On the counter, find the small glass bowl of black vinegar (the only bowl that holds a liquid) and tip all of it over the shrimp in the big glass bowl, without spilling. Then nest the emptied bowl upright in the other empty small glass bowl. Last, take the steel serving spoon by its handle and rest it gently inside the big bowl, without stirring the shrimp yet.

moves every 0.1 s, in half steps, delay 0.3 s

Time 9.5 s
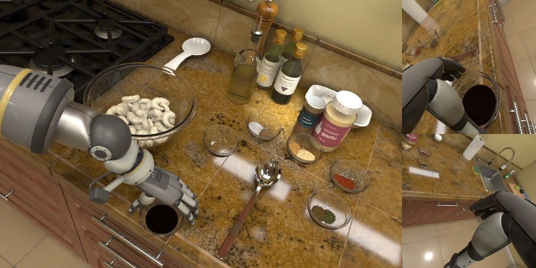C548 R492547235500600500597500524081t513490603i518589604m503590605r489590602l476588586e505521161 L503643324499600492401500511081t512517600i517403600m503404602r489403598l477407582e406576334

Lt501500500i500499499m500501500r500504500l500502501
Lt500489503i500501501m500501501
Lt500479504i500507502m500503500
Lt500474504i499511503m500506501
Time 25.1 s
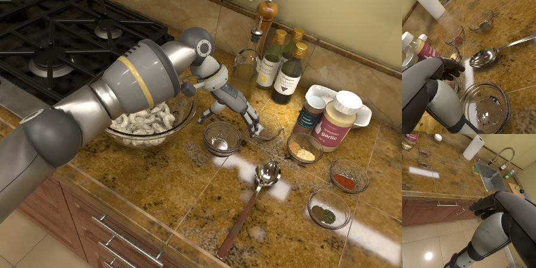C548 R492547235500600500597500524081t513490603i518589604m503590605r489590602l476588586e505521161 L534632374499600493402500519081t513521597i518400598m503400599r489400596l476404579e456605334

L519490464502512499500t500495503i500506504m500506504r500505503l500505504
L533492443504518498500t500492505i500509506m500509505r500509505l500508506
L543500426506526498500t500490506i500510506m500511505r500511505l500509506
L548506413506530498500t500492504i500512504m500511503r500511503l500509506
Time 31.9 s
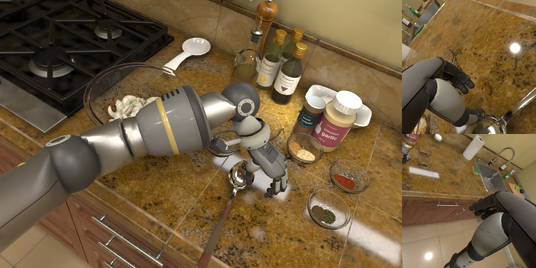C548 R492547235500600500597500524081t513490603i518589604m503590605r489590602l476588586e505521161 L552641343500600500415500553033t513483604i518438605m503438605r489438602l477436592e464613328

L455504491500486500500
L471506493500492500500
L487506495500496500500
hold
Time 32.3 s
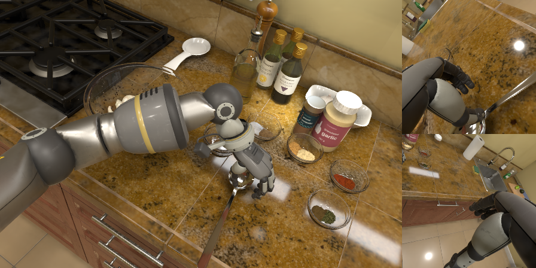C548 R492547235500600500597500524081t513490603i518589604m503590605r489590602l476588586e505521161 L543640340500600500411500545033t513483604i518438605m503438605r489438602l477436592e451614332

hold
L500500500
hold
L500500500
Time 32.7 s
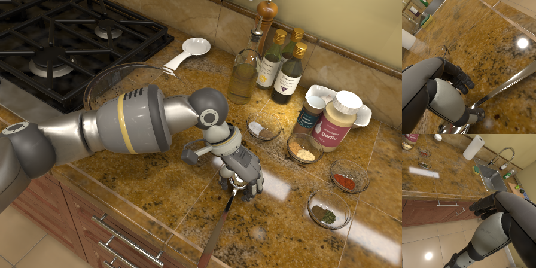C548 R492547235500600500597500524081t513490603i518589604m503590605r489590602l476588586e505521161 L539641339500600501409500541033t513483604i518438605m503438605r489438602l477436592e445614334

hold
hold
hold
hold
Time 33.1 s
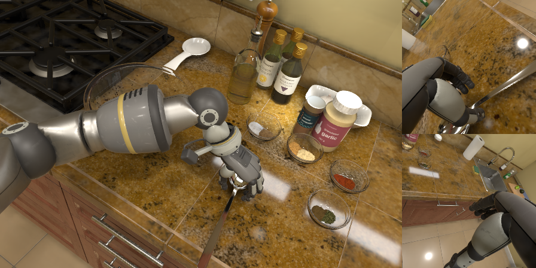C548 R492547235500600500597500524081t513490603i518589604m503590605r489590602l476588586e505521161 L539641339500600500409500541033t513483604i518438605m503438605r489438602l477436592e445614334

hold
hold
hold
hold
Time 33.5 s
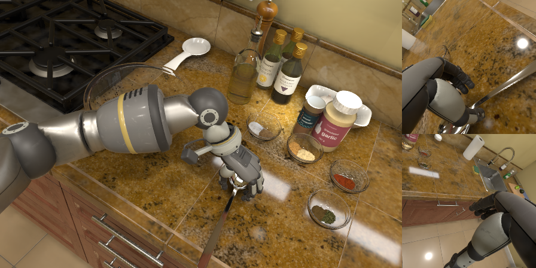C548 R492547235500600500597500524081t513490603i518589604m503590605r489590602l476588586e505521161 L539641339500600500409500541033t513483604i518438605m503438605r489438602l477436592e445614334

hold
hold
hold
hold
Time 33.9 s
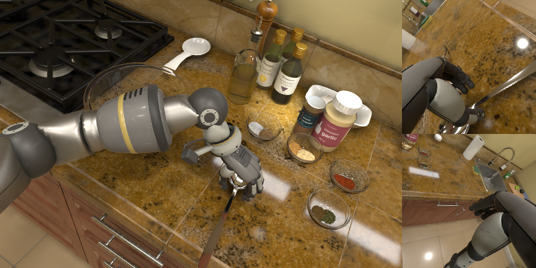C548 R492547235500600500597500524081t513490603i518589604m503590605r489590602l476588586e505521161 L539641339500600500409500541033t513483604i518438605m503438605r489438602l477436592e445614334

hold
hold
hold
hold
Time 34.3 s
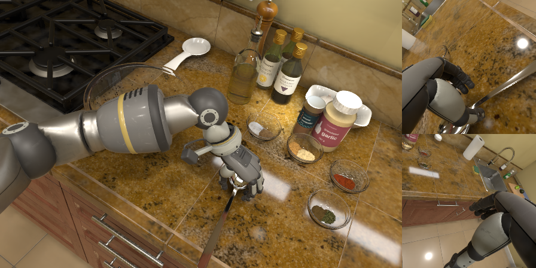C548 R492547235500600500597500524081t513490603i518589604m503590605r489590602l476588586e505521161 L539641339500600500409500541033t513483604i518438605m503438605r489438602l477436592e445614334

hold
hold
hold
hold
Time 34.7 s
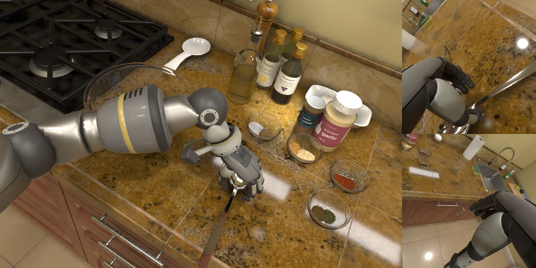C548 R492547235500600500597500524081t513490603i518589604m503590605r489590602l476588586e505521161 L539641339500600500409500541033t513483604i518438605m503438605r489438602l477436592e445614334

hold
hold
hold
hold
